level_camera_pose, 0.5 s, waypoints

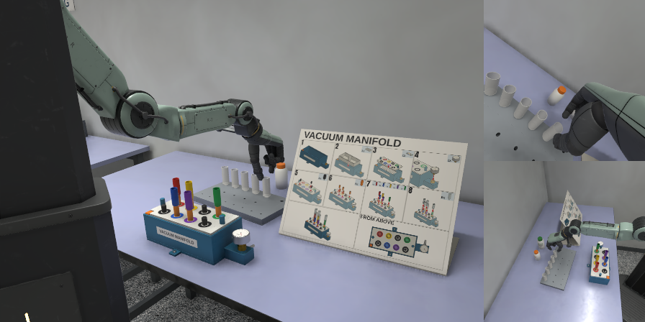R 49 437 1239, 5 100 5, 65 -7 76, 21, tips 19 28 149, 20 85 150, 8 52 89, -13 48 80. Base. Camera 545, -2 31 95, 100 6 0
R512609560505600505565493576021t500500500i500500500m500500500r500500500 B500500500

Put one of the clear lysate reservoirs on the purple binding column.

R512616560505600505565493576021t500501500i499499500
